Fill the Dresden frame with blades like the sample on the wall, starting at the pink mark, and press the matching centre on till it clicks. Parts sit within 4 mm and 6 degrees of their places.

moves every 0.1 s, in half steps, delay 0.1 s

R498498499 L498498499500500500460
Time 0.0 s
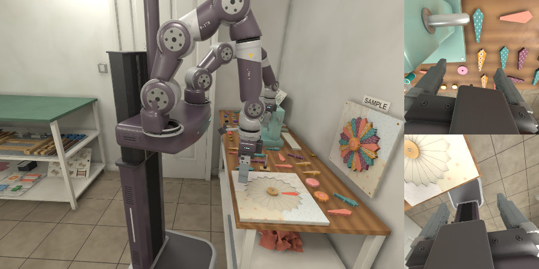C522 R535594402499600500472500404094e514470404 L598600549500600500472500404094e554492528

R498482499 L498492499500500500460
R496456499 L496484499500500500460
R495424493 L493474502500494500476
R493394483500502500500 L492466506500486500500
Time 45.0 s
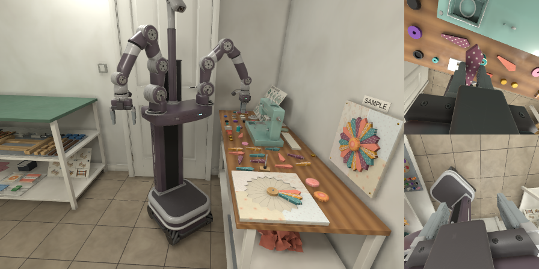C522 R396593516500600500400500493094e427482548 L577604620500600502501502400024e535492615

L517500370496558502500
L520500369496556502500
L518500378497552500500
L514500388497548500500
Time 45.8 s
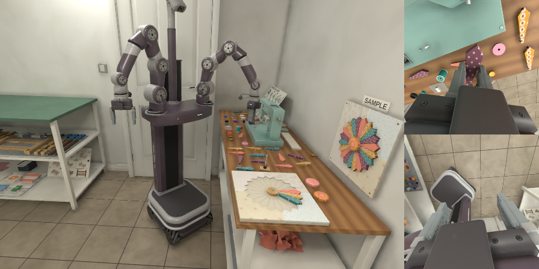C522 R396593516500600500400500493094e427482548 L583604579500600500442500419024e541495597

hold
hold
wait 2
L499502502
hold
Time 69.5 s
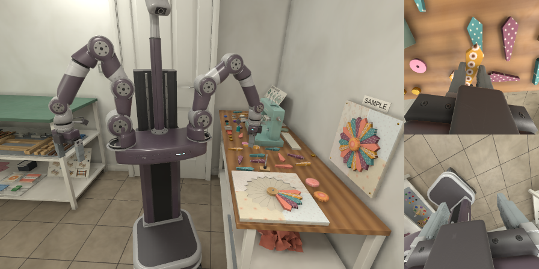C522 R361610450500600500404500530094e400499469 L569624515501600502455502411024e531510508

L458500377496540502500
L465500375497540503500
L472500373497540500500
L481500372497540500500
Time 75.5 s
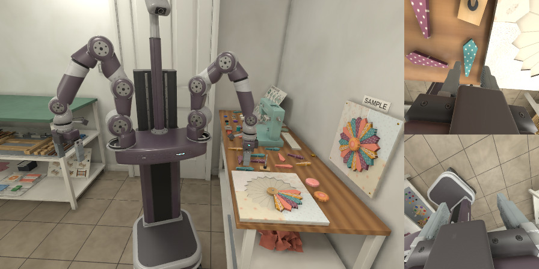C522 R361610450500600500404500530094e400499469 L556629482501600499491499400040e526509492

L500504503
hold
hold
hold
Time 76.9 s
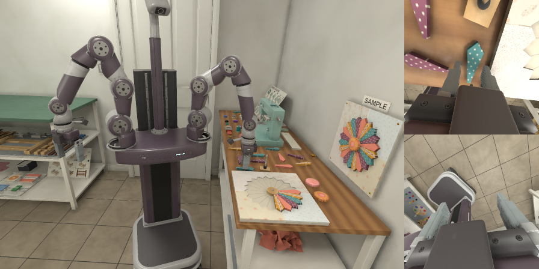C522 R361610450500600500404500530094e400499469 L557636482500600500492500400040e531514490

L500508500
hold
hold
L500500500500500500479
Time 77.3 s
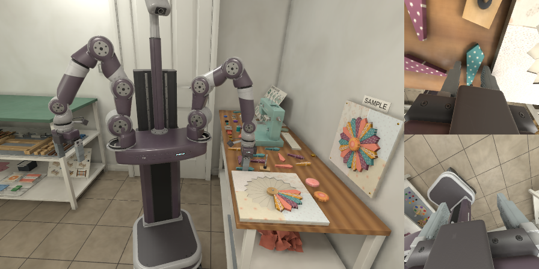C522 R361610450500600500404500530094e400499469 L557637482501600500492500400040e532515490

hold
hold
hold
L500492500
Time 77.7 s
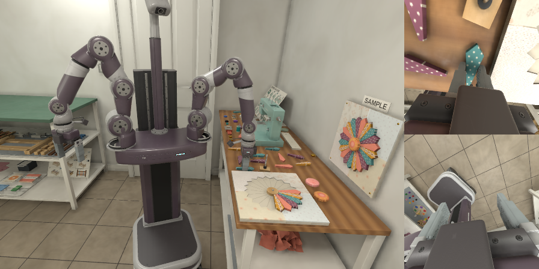C522 R361610450500600500404500530094e400499469 L557637482501600500492500400024e533515490

L500480500500500500493
L501466493500506500504
L503454481500514500500
L507452461502530501500
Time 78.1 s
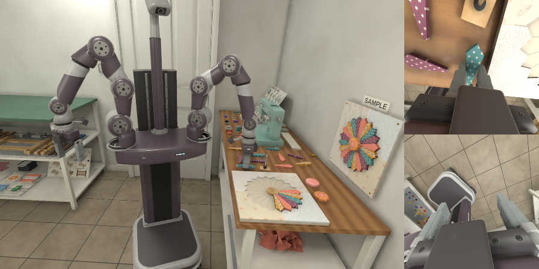C522 R361610450500600500404500530094e400499469 L557630481501600500487501401024e527510490

L514460435499550502500
L518476412499566502500
L521490396499578502500
L523498388499586502500
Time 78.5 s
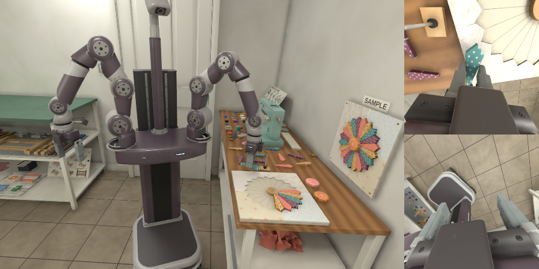C522 R361610450500600500404500530094e400499469 L560624463500600501443501418024e526510483

L523502388497588500500
L523502388497588500500
L521500386497588500500
L522502389497586500500
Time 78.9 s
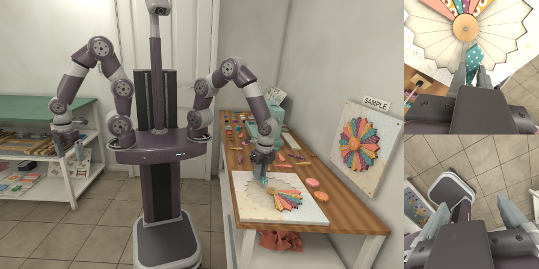C522 R361610450500600500404500530094e400499469 L565624438500600501404500471024e531516469

L522508392497584500500
L518514405497574500500
L514518425497558500500
L509518450497538500500
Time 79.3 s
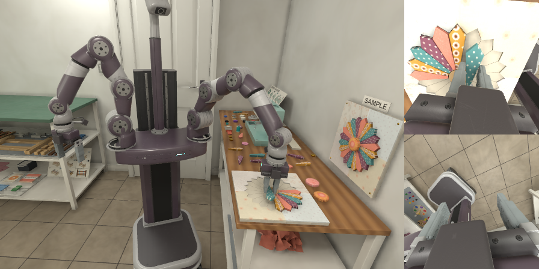C522 R361610450500600500404500530094e400499469 L569627416500600500404499529024e534524457

L505514475498520499500
L502508491498508499500
hold
L500500500
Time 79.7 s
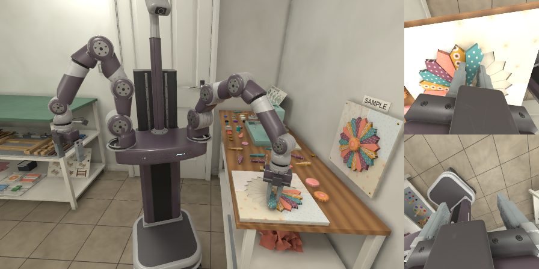C522 R361610450500600500404500530094e400499469 L569629413500600500406500534024e535527455

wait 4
L499498504
hold
hold
hold
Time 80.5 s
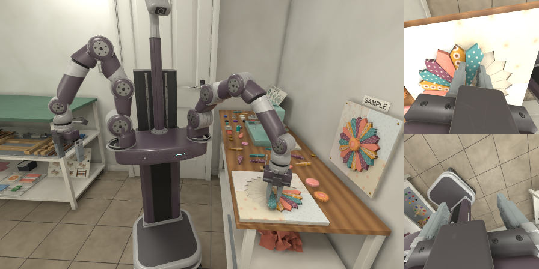C522 R361610450500600500404500530094e400499469 L569629414500600500406500534024e535527455

L500506503
L502514504498502499500
L503514505
L503510508
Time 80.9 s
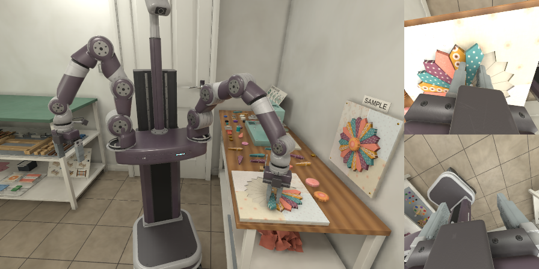C522 R361610450500600500404500530094e400499469 L570632415501600499406501535024e536528455

L501506511
L501502508
L500500506
L500498503
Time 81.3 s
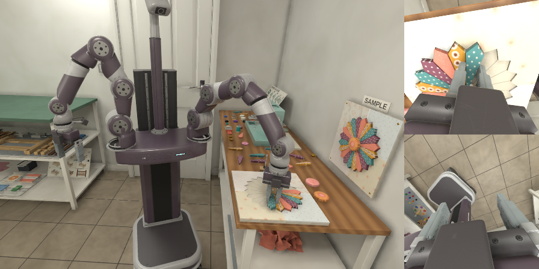C522 R361610450500600500404500530094e400499469 L570633416500600499406501535024e537528455

hold
hold
L500498500500500500516
hold
hold
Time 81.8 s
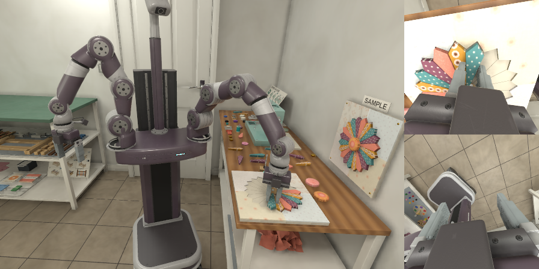C522 R361610450500600500404500530094e400499469 L570632416500600499406501535040e537528455

hold
hold
L499490502
L499482504
L497472516
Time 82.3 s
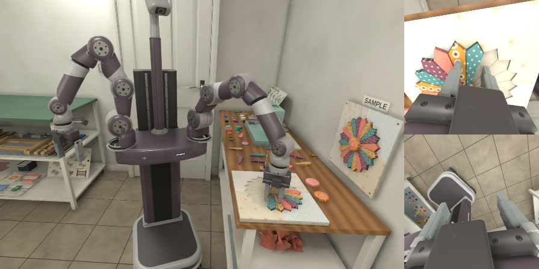C522 R361610450500600500404500530094e400499469 L570631416501600499406501535040e536527456

L494466532500498500500
L489470559
L484478583502498501500
L480488606502496501500
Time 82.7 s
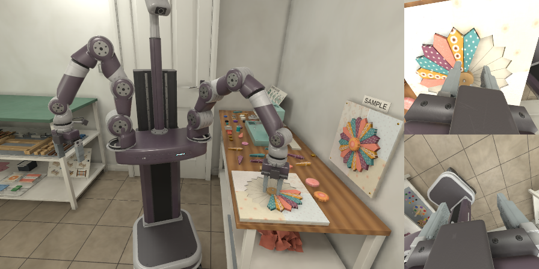C522 R361610450500600500404500530094e400499469 L568625428501600499406501534040e533519465

L478496621500494500500
L477498625502494501500
L475498627503496500500
L477500625503496500500
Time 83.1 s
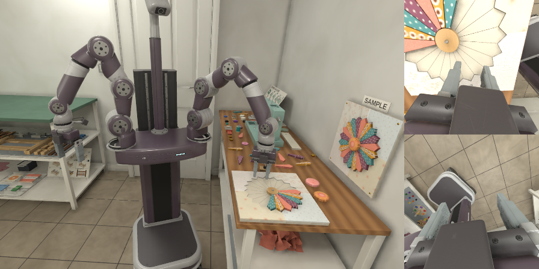C522 R361610450500600500404500530094e400499469 L564624452500600499405501530040e528511479

L477500625
L477500625503496503500
L475500627504494501500
L478504621503494500500
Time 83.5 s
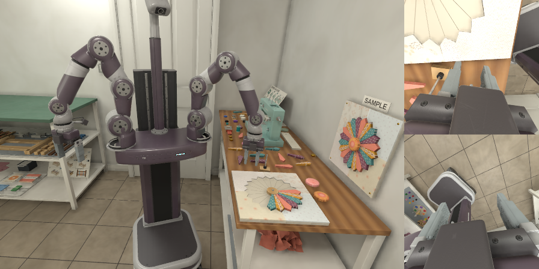C522 R361610450500600500404500530094e400499469 L559624483500600499404501527040e524508493

L479510614503496500500
L482518595
L487520570504498501500
L494518540
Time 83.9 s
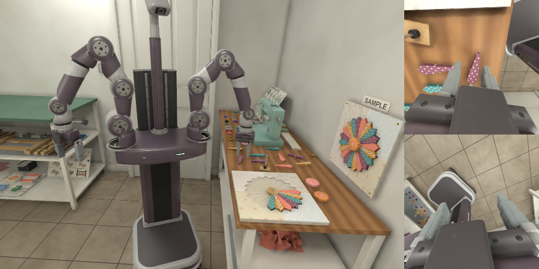C522 R361610450500600500404500530094e400499469 L556627502501600499403501525040e524508502

L497514519503498500500
hold
hold
hold
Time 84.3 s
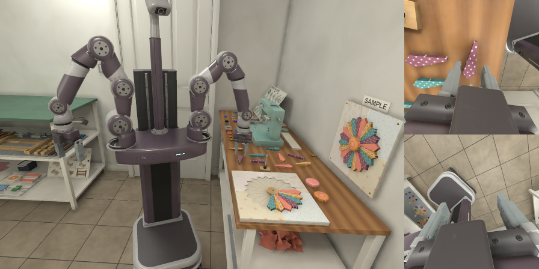C522 R361610450500600500404500530094e400499469 L555629506501600500403501524040e525509503

hold
hold
L501500498
hold
L501500498
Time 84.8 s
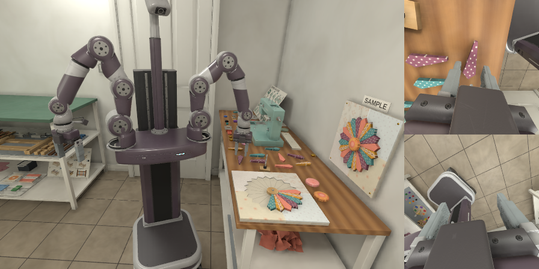C522 R361610450500600500404500530094e400499469 L555629506501600500403501524040e525509503

hold
hold
L497520497499502502500
L497540495
L500536497
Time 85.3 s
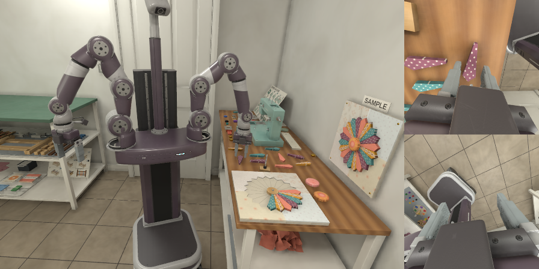C522 R361610450500600500404500530094e400499469 L555635505500600500403500524040e530512503

L501522498
hold
hold
hold
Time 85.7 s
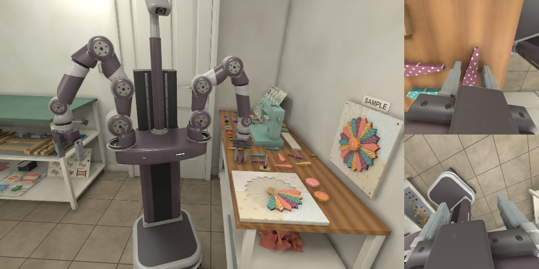C522 R361610450500600500404500530094e400499469 L555637505500600500403500524040e532514503

hold
L500500500500500500479
hold
hold
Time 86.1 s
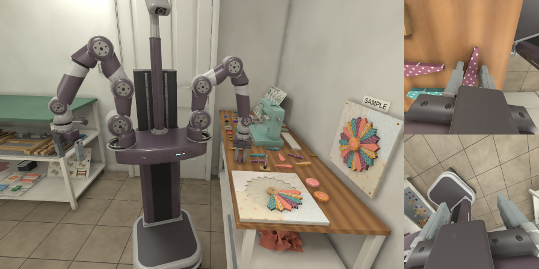C522 R361610450500600500404500530094e400499469 L555637505500600499403500524024e532514503

hold
L498498499
L498486499500500500493
L500474497500498500504
L502460489502490501500
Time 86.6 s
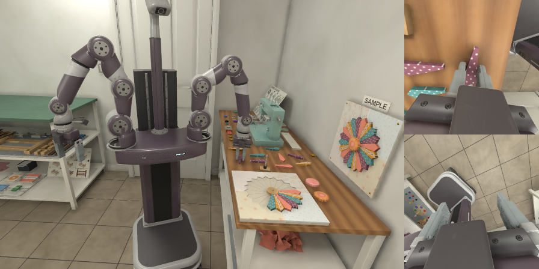C522 R361610450500600500404500530094e400499469 L555634505500600499403500524024e530512503

L504452474502478501500
L505456451500458500500
L507468427500438500500
L510484408500420500500
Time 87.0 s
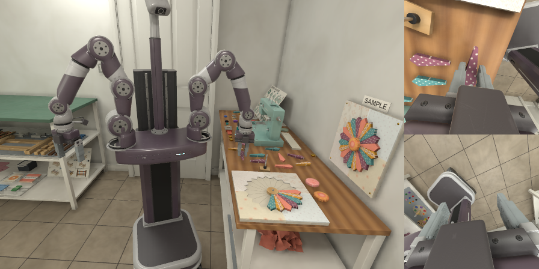C522 R361610450500600500404500530094e400499469 L556625495500600501400500493024e522507498

L512496397498410499500
L512500391497406500500
L512500391496406499500
L512500391496404499500
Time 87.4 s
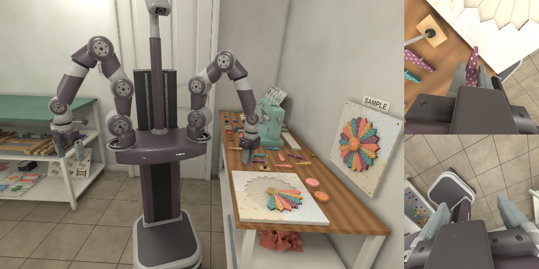C522 R361610450500600500404500530094e400499469 L558624472500600501428501430024e524509487

L512502391497404500500
L512502391497404500500
L512500391498404499500
L510500393498406499500
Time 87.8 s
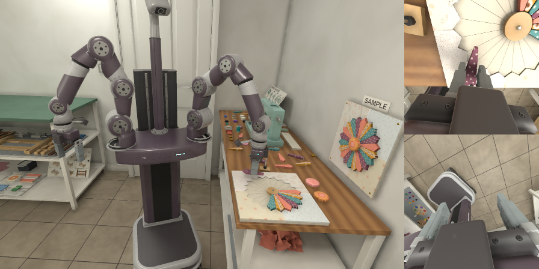C522 R361610450500600500404500530094e400499469 L561625448500600502493502400024e528513475

L510502393497406497500
L512506394497408497500
L511510401496412499500
L508516417496428499500
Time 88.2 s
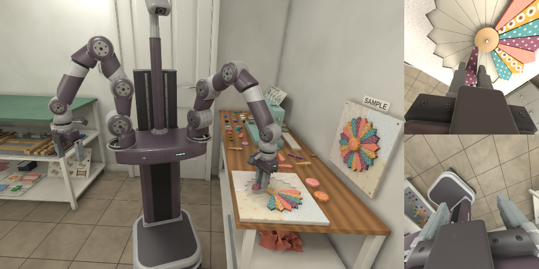C522 R361610450500600500404500530094e400499469 L563626423500600501564501423024e531519462

L507520440498448499500
L503516466498468499500
L502512486497484500500
L500506497
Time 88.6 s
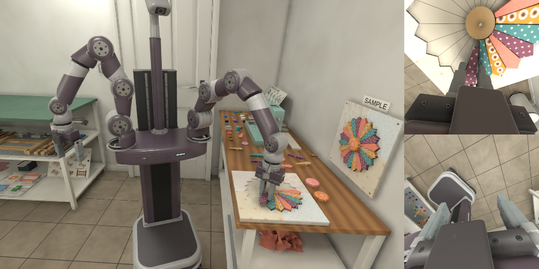C522 R361610450500600500404500530094e400499469 L564629417500600500578500438024e532524456

L500502500
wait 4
L499498502
L497498503
hold
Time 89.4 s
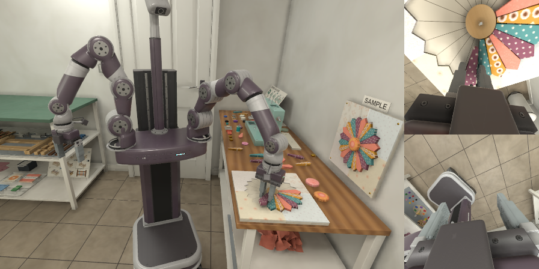C522 R361610450500600500404500530094e400499469 L564630417500600500578500438024e532524456

hold
hold
L502504501
L505510504
L505510507
